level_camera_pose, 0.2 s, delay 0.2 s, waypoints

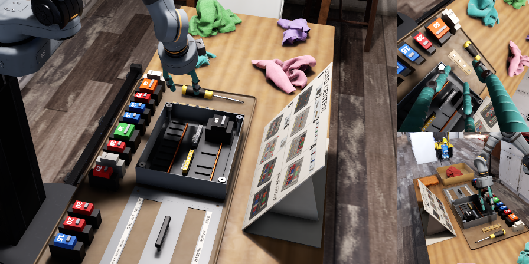R -12 858 1224, 12 88 46, 20 -47 86, 65. Base. Camera 1837, 2 65 76, 100 -3 0
R497714556512588546520453586065 B500500500

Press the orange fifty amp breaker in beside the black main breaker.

R472715578511588546519453586065
